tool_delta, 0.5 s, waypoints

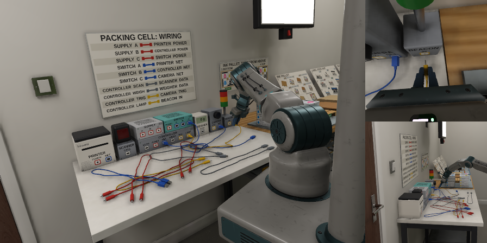R 290 380 1304, -25 88 41, 86 0 52, 10. Base. Camera 415, -3 25 97, 99 10 0

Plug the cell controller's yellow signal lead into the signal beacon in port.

R516500509500500501490 B500500500
